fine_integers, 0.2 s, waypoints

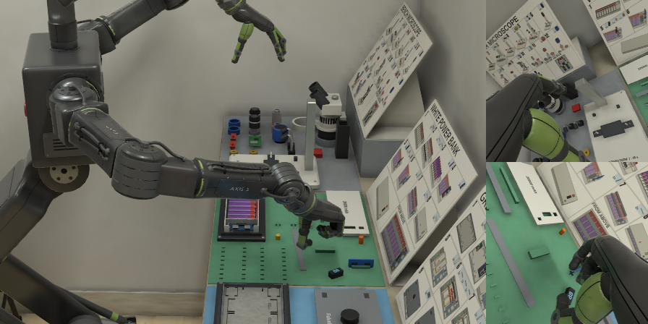R 536 -397 848, 5 5 -100, 89 45 7, 22, tips 17 21 107, 17 73 108, 7 44 74, -10 40 66, -22 40 59. L 490 67 1116, 0 0 -100, -100 0 0, 96, tips 15 12 123, 21 -106 124, 4 -106 125, -13 -107 122, -28 -104 102. Base. Camera 112 -1842 1743, 16 89 -43, 98 -17 1
53576,-39718,84767,16280,26656,1111,2248,1659,2078,10659,1668,7272,10772,659,4380,7428,-966,3974,6570,-2168,3953,5930,49008,6730,111630,-22231,22195,35,9600,1506,1197,12309,2108,-10566,12423,399,-10620,12530,-1252,-10689,12155,-2814,-10438,10221,0,0,0

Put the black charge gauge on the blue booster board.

55884,-42801,83700,18228,25444,327,2172,1643,2092,10709,1757,7186,10771,660,4382,7439,-966,3975,6549,-2157,3954,5935,49006,6727,111665,-22232,22197,16,9600,1506,1197,12309,2108,-10566,12423,399,-10620,12530,-1253,-10689,12155,-2814,-10438,10221,-6,-23,-4
